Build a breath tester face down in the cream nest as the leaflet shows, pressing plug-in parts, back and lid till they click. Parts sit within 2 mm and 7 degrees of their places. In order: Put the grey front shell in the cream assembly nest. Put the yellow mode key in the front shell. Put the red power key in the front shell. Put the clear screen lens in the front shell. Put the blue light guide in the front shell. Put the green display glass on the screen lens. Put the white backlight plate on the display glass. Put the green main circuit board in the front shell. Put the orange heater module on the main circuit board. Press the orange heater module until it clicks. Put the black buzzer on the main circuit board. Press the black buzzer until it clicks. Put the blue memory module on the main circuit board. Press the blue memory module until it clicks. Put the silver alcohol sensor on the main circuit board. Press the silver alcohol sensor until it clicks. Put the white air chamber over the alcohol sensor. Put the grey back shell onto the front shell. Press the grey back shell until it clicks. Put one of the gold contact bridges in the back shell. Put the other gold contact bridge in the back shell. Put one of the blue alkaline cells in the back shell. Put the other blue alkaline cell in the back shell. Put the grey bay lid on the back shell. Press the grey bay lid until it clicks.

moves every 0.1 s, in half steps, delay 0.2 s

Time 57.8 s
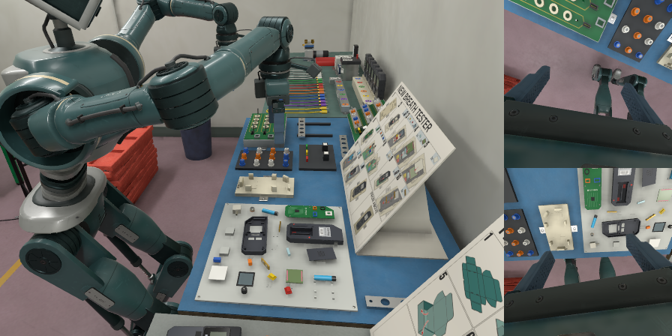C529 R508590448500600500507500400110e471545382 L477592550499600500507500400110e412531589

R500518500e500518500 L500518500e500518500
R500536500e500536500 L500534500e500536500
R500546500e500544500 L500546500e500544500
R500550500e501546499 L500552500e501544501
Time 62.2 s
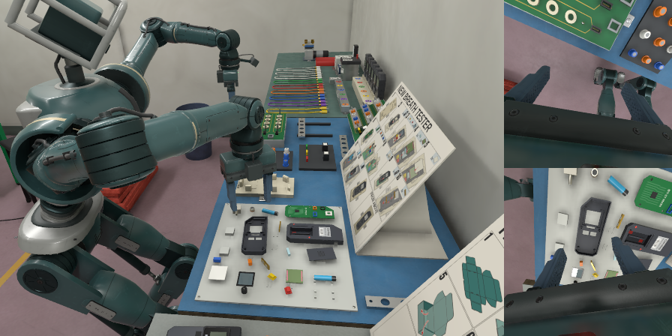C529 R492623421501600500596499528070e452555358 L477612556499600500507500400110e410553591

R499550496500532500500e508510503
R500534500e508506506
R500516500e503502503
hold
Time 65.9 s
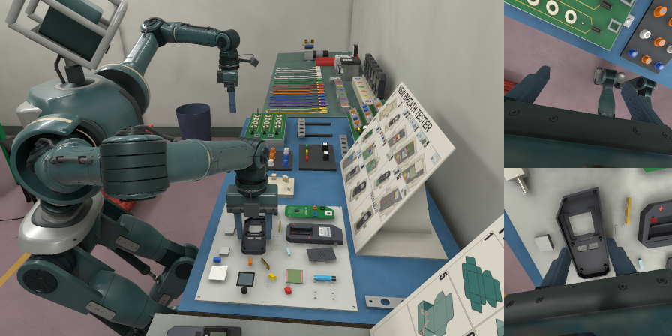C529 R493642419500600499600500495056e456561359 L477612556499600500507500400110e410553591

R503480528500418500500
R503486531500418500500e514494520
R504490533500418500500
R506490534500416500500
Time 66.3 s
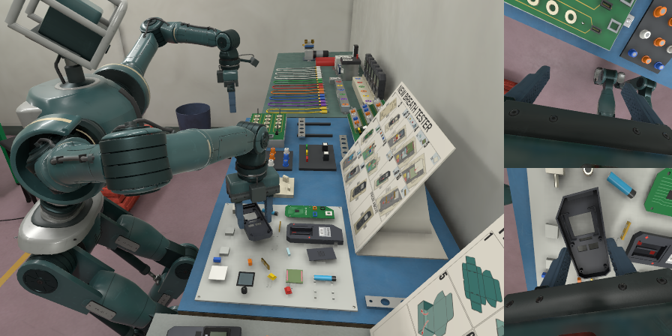C529 R493636424500600499592501538056e457560361 L477612556499600500507500400110e410553591

R504492535500416500500
R503494537501418499500
R503496537500418500500
R504496538500416500500e518500530
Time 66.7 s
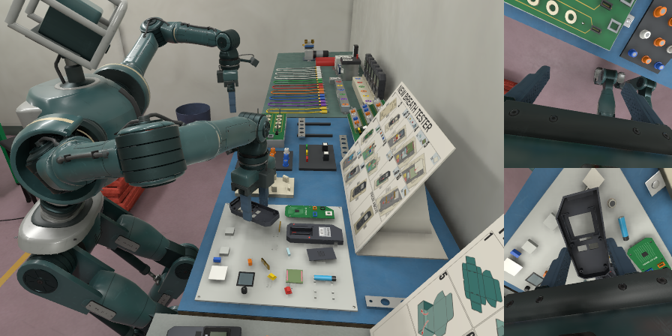C529 R494634431500600499551501586056e461560366 L477612556499600500507500400110e410553591

R504496538500416500500
R504496538501416499500
R504498538501416499500
R504498538500418500500
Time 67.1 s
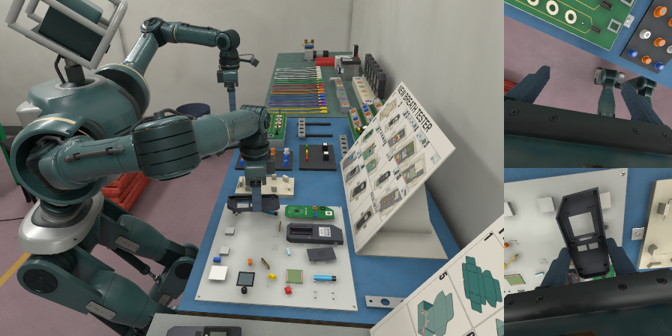C529 R495633440500600499490501600056e465561372 L477612556499600500507500400110e410553591

R504498538499418499500
R504500538500416500500
R504500538500416500500e515506535
R504500538500416500500e514506534
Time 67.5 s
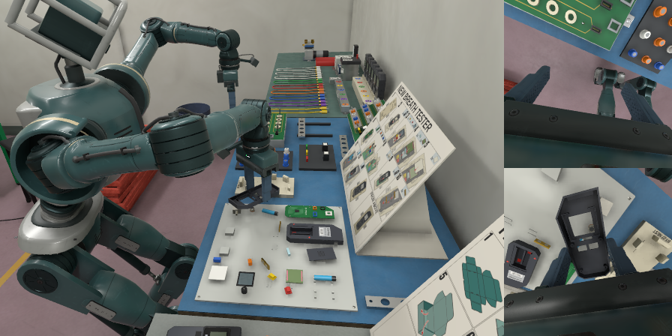C529 R496632448501600500433501574056e469564378 L477612556499600500507500400110e410553591

R504500538500418500500e513508533
R504500538500418500500
R504500538500416500500
R503502537500416500500
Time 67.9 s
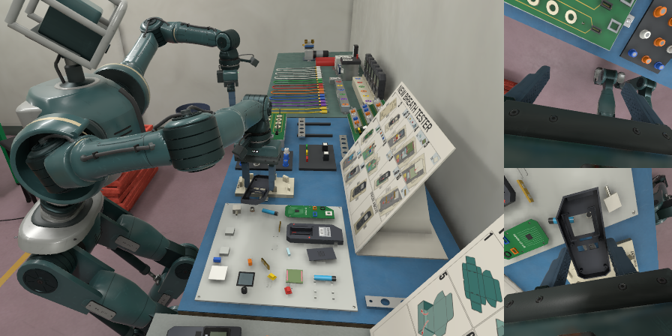C529 R497633457500600500402500520056e473565386 L477612556499600500507500400110e410553591

R503502537500416500500
R504502535500416500500
R504502535500418500500
R503504534500418500500
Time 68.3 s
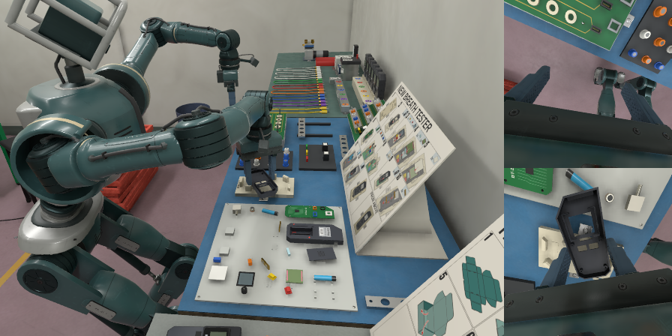C529 R497633465500600500410500457056e475569393 L477612556499600500507500400110e410553591

R503504531500416500500e504504530
R503506528500418500500
R503510523500434500500
R503516514500454500500
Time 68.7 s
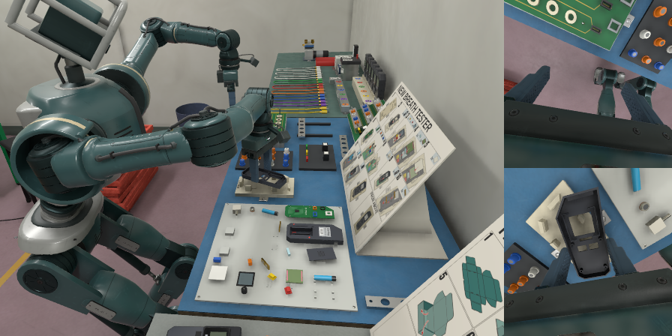C529 R498633473500600500453500412056e477571400 L477612556499600500507500400110e410553591

R501512507500474500500
R499506501
R500504500
R501502499
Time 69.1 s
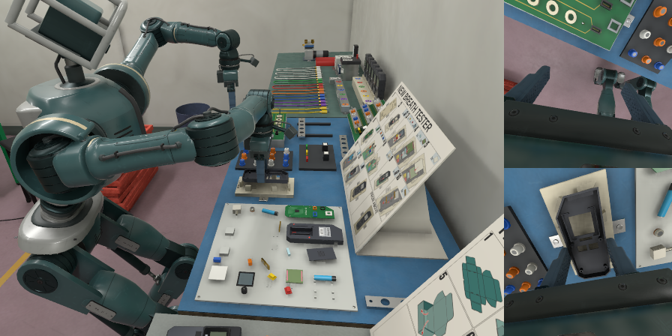C529 R498636476500600500489500401056e477573404 L477612556499600500507500400110e410553591

hold
hold
R497502500
R496506501
R497512500
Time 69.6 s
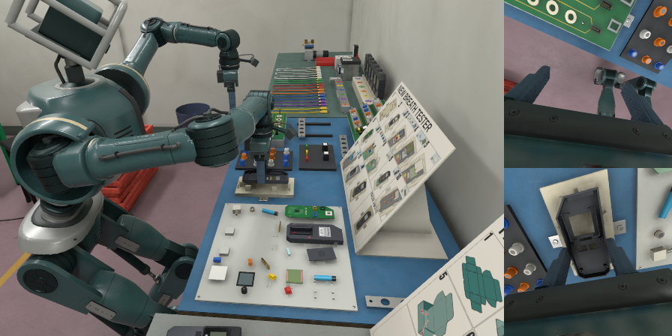C529 R498636476500600500489500401056e477574404 L477612556499600500507500400110e410553591

R499516501
R500516500
R500514500
R500510500
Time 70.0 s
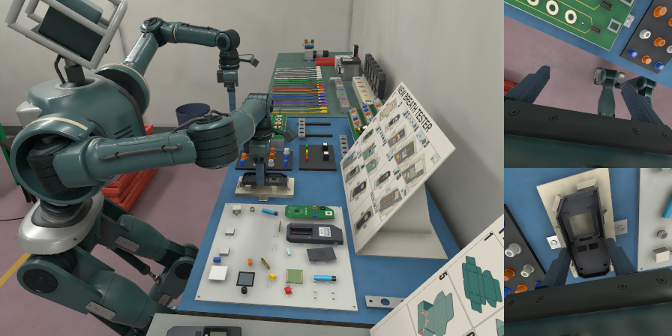C529 R498639476500600500489500401056e478575404 L477612556499600500507500400110e410553591

R500506500
R500504500
R500504500
hold
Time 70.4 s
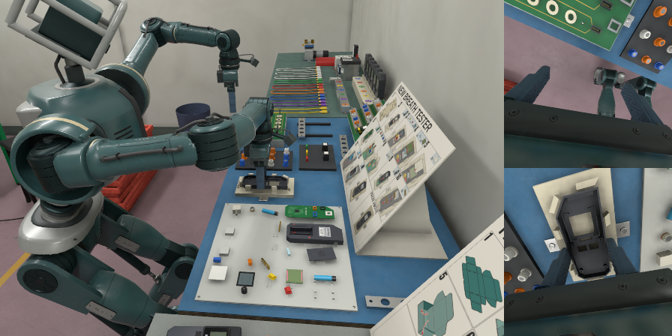C529 R498641476500600500489500401056e478576404 L477612556499600500507500400110e410553591

hold
hold
R500500500499500499509
hold
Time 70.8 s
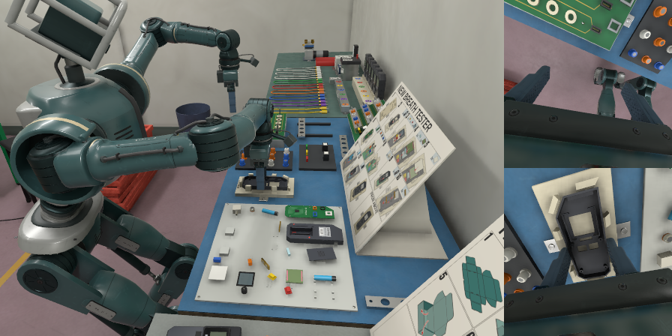C529 R498642476500600500489500401056e478576404 L477612556499600500507500400110e410553591

hold
hold
R500496500
R500488500
R500480500
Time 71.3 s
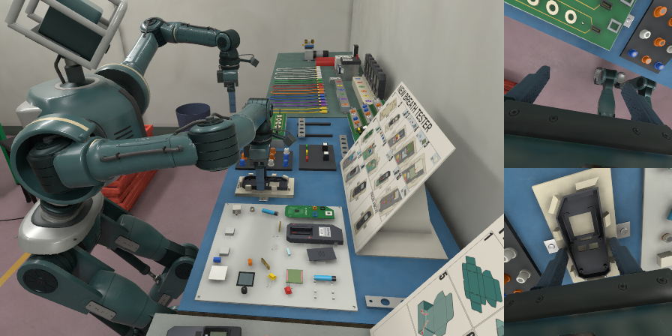C529 R498642476500600499489499401065e478576404 L477612556499600500507500400110e410553591

R500476500
R500482500
R500492500
hold
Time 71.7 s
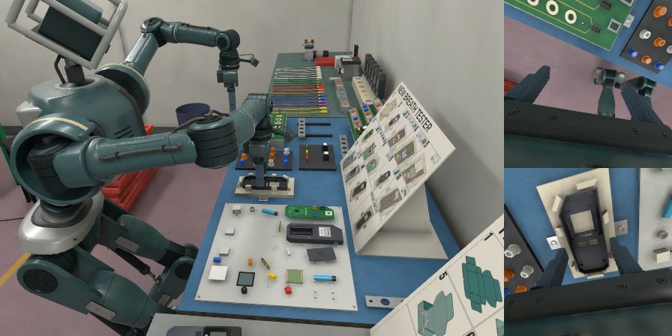C529 R498638476500600499489499401065e478574404 L477612556499600500507500400110e410553591

hold
R500496483501504501460
R503490460501510501460
R504490436500516500460
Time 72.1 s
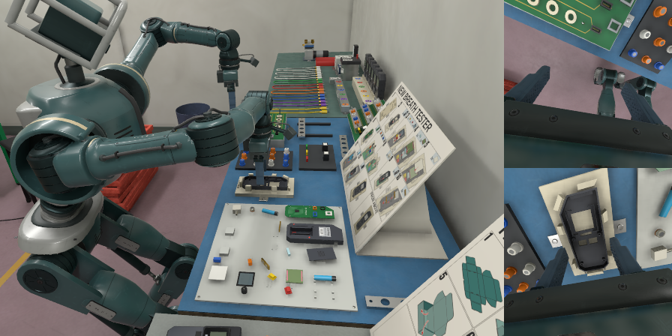C529 R498637476500600499489499401065e477574404 L477612556499600500507500400110e410553591

R504492417500520500465
R506494395500522500500
R507496380500524500500
R507498374500524500500e458492398
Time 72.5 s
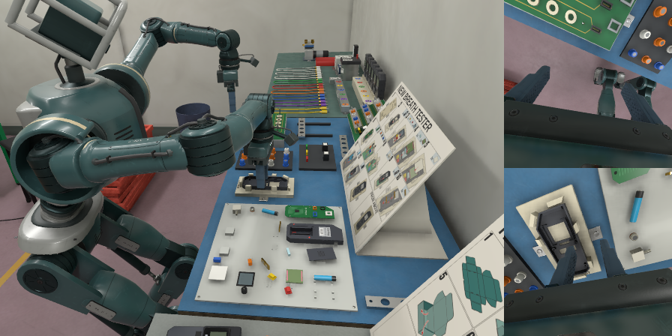C529 R499635463500600500478500402033e476573391 L477612556499600500507500400110e410553591

R507500374500524500500
R506500376500524500500
R507502374499524501500
R509502376499524501500
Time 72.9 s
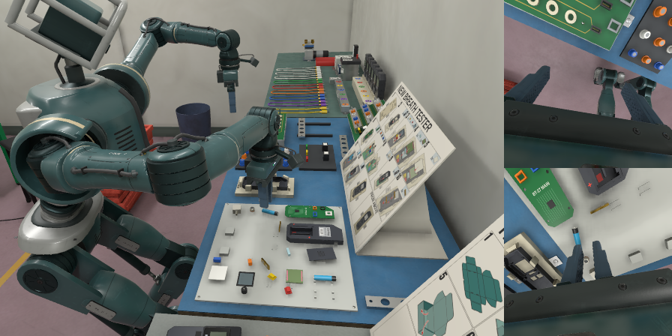C529 R501634436501600500460501408016e466572368 L477612556499600500507500400110e410553591

R507504377497524500500
R506506387499522499500
R507508400500520500500e448504456
R506510415499518501500
